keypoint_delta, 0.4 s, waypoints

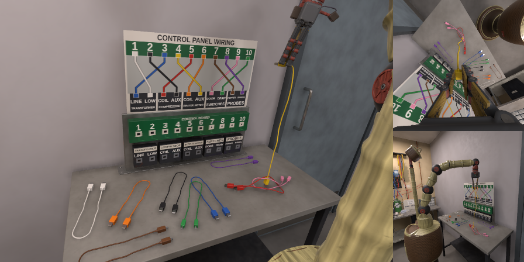R 329 62 845, -21 98 5, -23 1 -97, 18. Base. Camera 612, 3 40 92, 100 -8 0

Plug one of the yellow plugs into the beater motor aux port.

R473588531515500500507500543
